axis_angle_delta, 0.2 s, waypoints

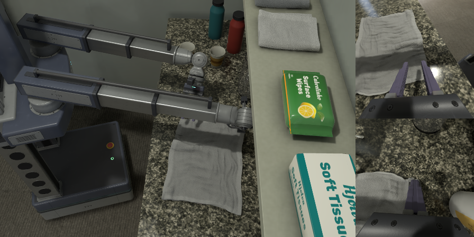R 807 -428 24, 21 44 -88, 91 -42 0, 0. L 600 -356 65, -37 -61 -71, -86 51 0, 35. Camera 364 -1160 1174, 14 58 -80, 97 -25 -1

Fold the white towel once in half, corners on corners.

right position: -0.2 -0.4 1.7; rotation: 0.90 -0.38 -0.20 7.6; gripper: 3.3
left position: 0.0 0.0 0.0; rotation: -0.86 0.49 0.15 0.1
